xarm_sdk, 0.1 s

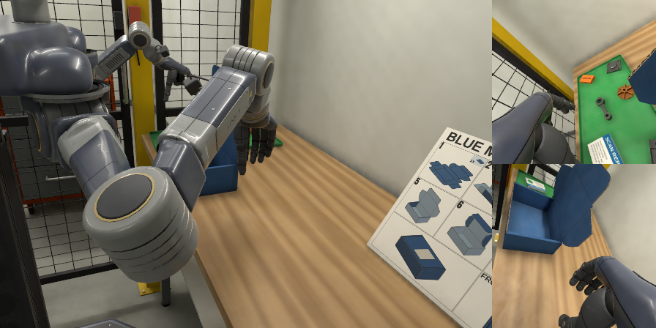R 397 -203 1024, 0 1 -100, 57 82 0, 46, tips 14 17 124, 21 78 125, 4 77 125, -13 77 122, -27 80 109. L 410 398 1025, 9 3 -100, -96 -26 -9, 96, tips 15 12 123, 24 -104 125, 7 -106 126, -10 -40 67, -22 -39 63. Base. Camera 113 -823 1321, 38 83 -40, 92 -39 6
right.set_servo_cartesian([396.7, -202.5, 1024.4, 179.8, -0.3, 145.4])
right.set_gripper_position(405)
right.move_thumb(14.5, 16.6, 124.3)
right.move_index(21.3, 77.5, 125.2)
right.move_middle(4.0, 77.1, 125.5)
right.move_ring(-12.8, 77.0, 122.0)
right.move_little(-27.3, 79.8, 109.1)
left.set_servo_cartesian([410.1, 398.1, 1025.1, -174.6, 0.1, -74.6])
left.set_gripper_position(850)
left.move_thumb(15.2, 12.3, 123.0)
left.move_index(23.7, -103.9, 124.9)
left.move_middle(6.5, -105.8, 125.7)
left.move_ring(-10.3, -39.6, 67.1)
left.move_little(-21.5, -38.9, 62.5)
base.move(0.0, 0.0, 0.0)

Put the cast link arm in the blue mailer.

right.set_servo_cartesian([396.8, -202.5, 1024.4, 179.8, -0.3, 145.4])
right.set_gripper_position(404)
right.move_thumb(14.6, 16.7, 124.3)
right.move_index(21.2, 77.1, 125.3)
right.move_middle(3.5, 77.5, 125.4)
right.move_little(-27.3, 79.7, 109.1)
left.set_servo_cartesian([424.4, 397.9, 1015.4, -175.4, 0.2, -80.4])
left.move_thumb(15.1, 9.1, 124.0)
left.move_index(23.7, -101.4, 125.3)
left.move_middle(6.5, -103.7, 125.8)
left.move_ring(-10.2, -40.6, 65.9)
left.move_little(-21.0, -39.3, 59.8)
base.move(-0.2, 0.0, 0.0)
